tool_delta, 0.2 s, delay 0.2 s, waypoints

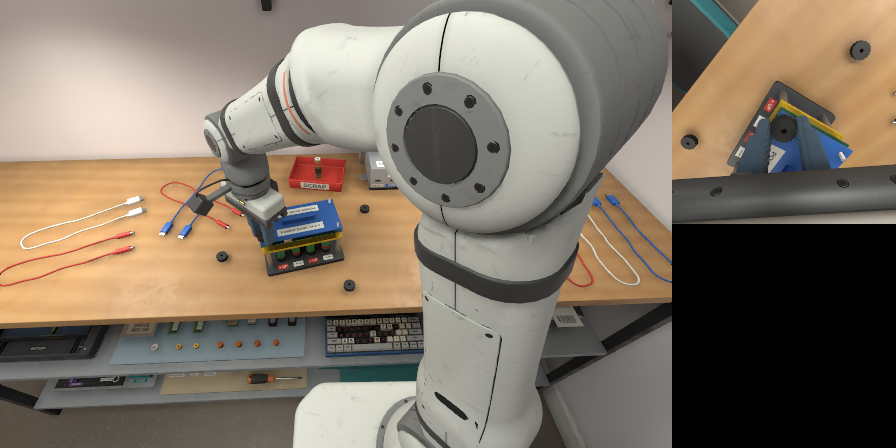R -142 463 390, 0 100 1, -78 -1 62, 24. Base. Camera 582, 0 74 67, 100 0 0

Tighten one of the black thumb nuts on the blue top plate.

R501500500500500613495
